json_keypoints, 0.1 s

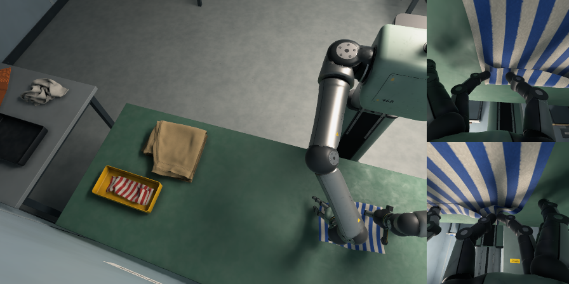R 411 -70 41, -64 4 -76, 6 -99 -10, 0, tips 0 -12 146, 23 77 145, 0 5 148, -23 88 141. L 383 101 23, -38 -1 -93, 3 -100 0, 27, tips 0 23 145, 23 -102 129, 0 -21 146, -23 -103 129. Base. Camera 844 -341 1280, -41 -24 -88, -34 93 -10
{"right": {"points": [488.3, -74.9, 132.6, 410.5, -60.1, 41.9, 411.6, -80.0, 39.9], "thumb": [0.0, -11.7, 146.0], "index": [23.0, 76.9, 145.1], "middle": [0.0, 5.2, 147.8], "ring": [-23.0, 88.2, 140.6]}, "left": {"points": [428.2, 102.1, 134.6, 383.8, 77.3, 23.4, 382.2, 124.2, 23.5], "thumb": [0.0, 23.4, 145.3], "index": [23.0, -102.2, 129.2], "middle": [0.0, -21.2, 146.5], "ring": [-23.0, -102.6, 129.0]}, "base": [0.0, 0.0, 0.000]}

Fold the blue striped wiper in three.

{"right": {"points": [488.5, -75.3, 132.7, 410.7, -60.4, 41.9, 411.8, -80.2, 39.9], "thumb": [0.0, 4.9, 138.3], "index": [23.0, 77.0, 145.1], "middle": [0.0, -18.9, 134.8], "ring": [-23.0, 88.7, 140.3]}, "left": {"points": [428.2, 102.5, 131.4, 383.9, 77.8, 20.1, 382.3, 124.5, 20.3], "thumb": [0.0, 23.4, 145.4], "index": [23.0, -102.6, 129.1], "middle": [0.0, -20.9, 146.5], "ring": [-23.0, -102.7, 128.9]}}
